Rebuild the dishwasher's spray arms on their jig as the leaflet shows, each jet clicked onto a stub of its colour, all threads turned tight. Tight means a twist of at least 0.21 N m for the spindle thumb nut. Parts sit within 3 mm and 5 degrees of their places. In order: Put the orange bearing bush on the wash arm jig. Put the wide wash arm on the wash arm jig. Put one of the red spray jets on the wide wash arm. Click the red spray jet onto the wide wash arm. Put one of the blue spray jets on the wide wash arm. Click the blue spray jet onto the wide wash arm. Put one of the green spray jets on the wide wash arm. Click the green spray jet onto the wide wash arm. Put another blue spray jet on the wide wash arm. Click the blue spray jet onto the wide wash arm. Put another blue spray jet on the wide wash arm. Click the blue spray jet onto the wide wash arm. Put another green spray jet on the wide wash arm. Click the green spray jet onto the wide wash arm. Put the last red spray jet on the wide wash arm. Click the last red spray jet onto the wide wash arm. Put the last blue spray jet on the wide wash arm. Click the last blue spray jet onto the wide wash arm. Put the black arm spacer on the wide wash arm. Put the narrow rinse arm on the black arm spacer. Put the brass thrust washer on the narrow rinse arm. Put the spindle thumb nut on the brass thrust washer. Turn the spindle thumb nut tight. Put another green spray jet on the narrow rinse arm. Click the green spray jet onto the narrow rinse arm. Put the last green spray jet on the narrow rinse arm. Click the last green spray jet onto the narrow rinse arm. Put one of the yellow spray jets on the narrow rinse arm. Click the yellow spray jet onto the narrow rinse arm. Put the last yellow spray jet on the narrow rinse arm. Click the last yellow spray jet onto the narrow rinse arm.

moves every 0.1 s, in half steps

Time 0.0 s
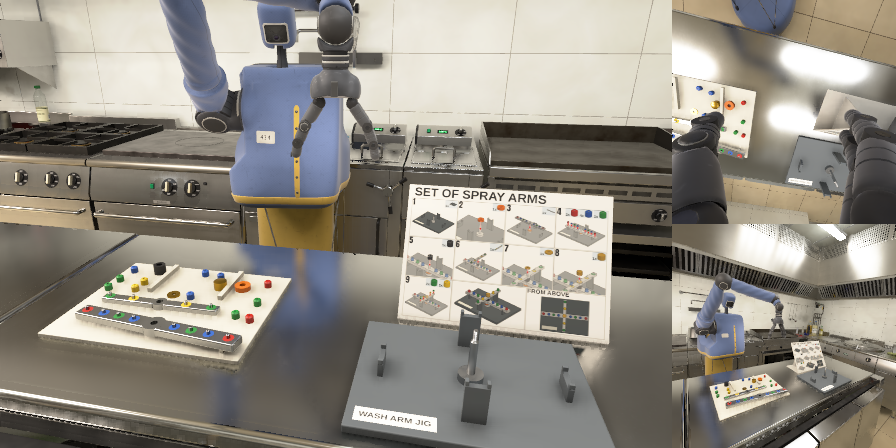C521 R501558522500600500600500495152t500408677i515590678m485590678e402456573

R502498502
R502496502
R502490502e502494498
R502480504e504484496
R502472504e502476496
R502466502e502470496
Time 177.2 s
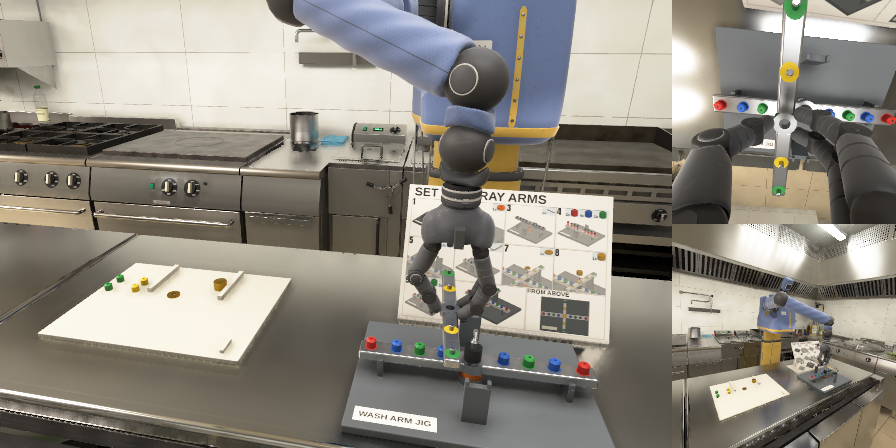C521 R552601425500600500598500482023t500476676i515522678m485521678e484477502

R559488479498506500500e554490470
R543498488
R525506494
R515506495
R508502499
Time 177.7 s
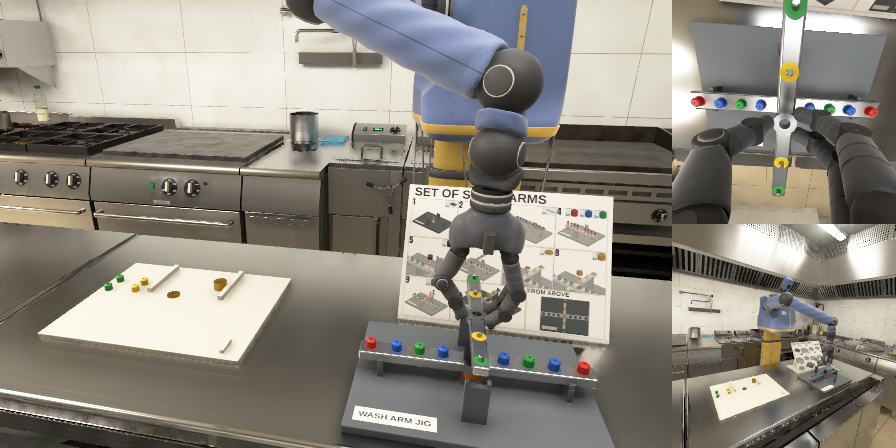C521 R560602421500600500598500480023t500476676i515522678m485521678e493476497

hold
hold
hold
R502496502
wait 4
R503504504500498500500
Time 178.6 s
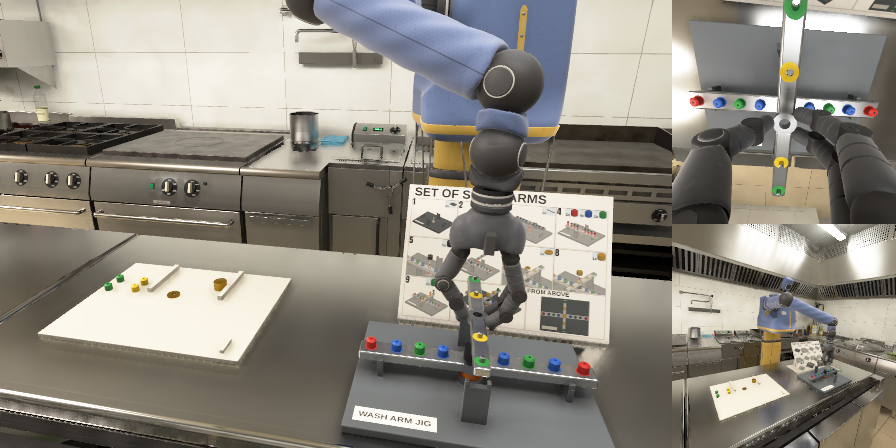C521 R561603421500600500598500480023t500476676i515522678m485521678e493476497

R502514502
R502526502
R502532502
R503532504
R503524504
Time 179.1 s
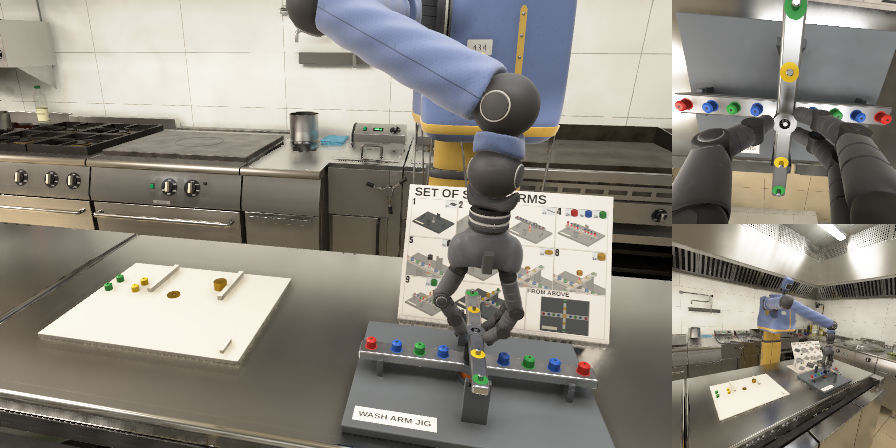C521 R560610421500600500598500481023t500476676i515522678m485521678e494481496

R502516502
R502512502
R503510504
R502510502
hold
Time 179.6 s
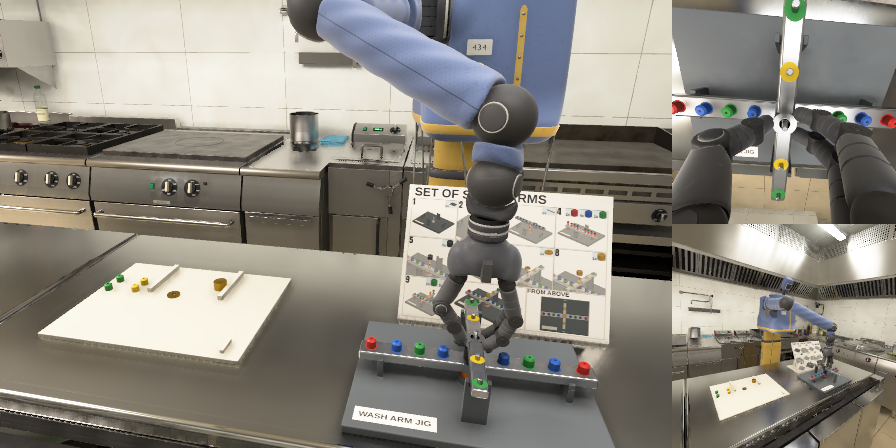C521 R561614421500600500598500481023t500476676i515522677m485521678e494484496

hold
R502498502
R502492502500498500500
R502492502
R502492502500498500500e506494497
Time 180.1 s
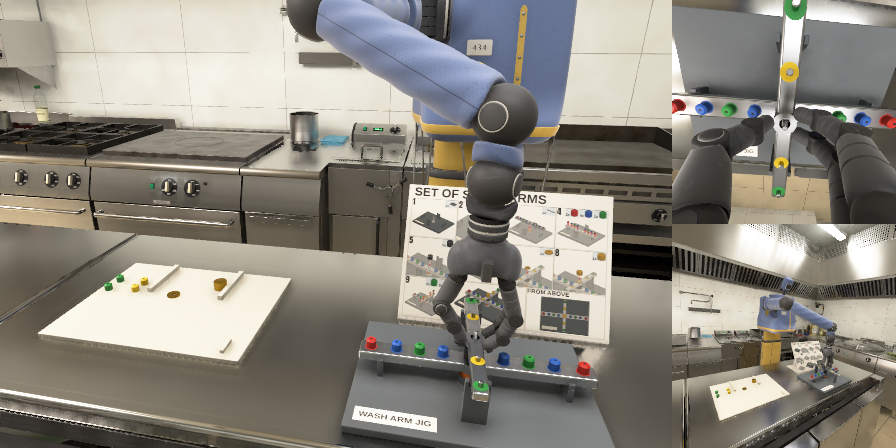C521 R561613421500600500598500482023t500476676i515522678m485521678e494484496

hold
hold
R502498502
R502502502
R502504502
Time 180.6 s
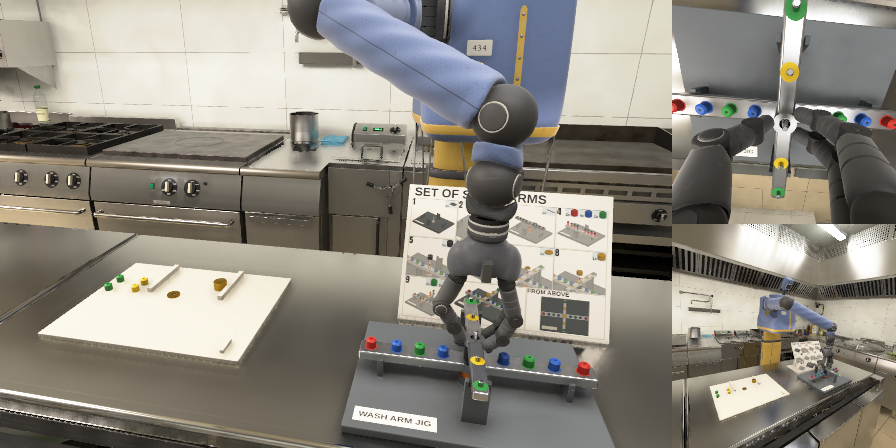C521 R561614421500600500598500482023t500476676i515522678m485521678e495483496

R502502502
R502502502
R503500504
R503500504
hold
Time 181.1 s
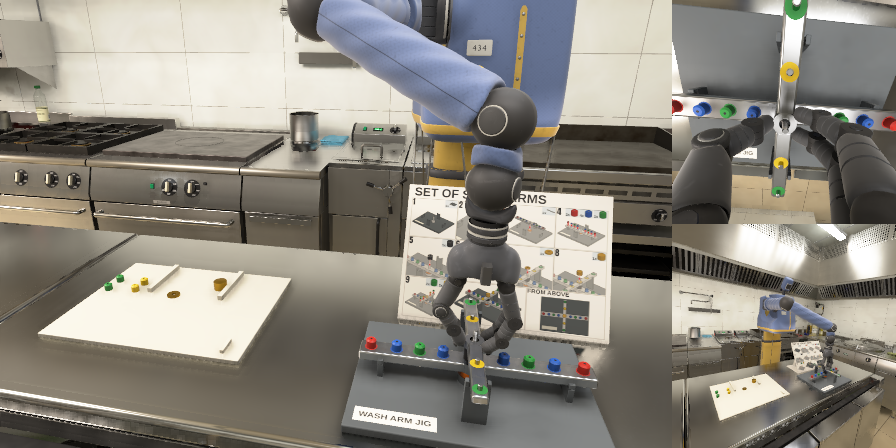C521 R561615421500600500598500482023t500476676i515522677m485521678e495484496

R502498502
hold
Rt500508498i500495499m500494498
Rt500503499i500498499m500498499
Rt500499500i500501500m500501500
R502496502t500498500i500502500m500502500
R502494502t500497500i500503500m500503500
R502484502t500496500i500504500m500504500
R502472502t500496500i500505500m500506500
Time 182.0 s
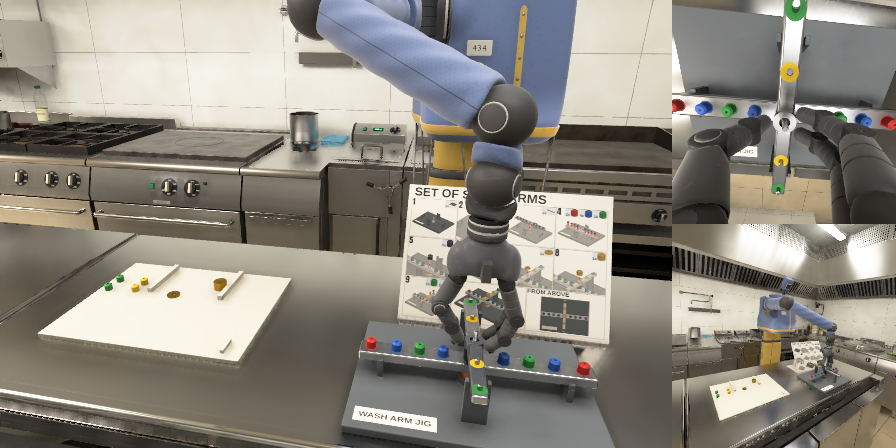C521 R561613421500600500598500482032t500471676i515526677m485525678e494483496

R502464502
R503464504
R503476504
R502490502i500501500m500501500
hold
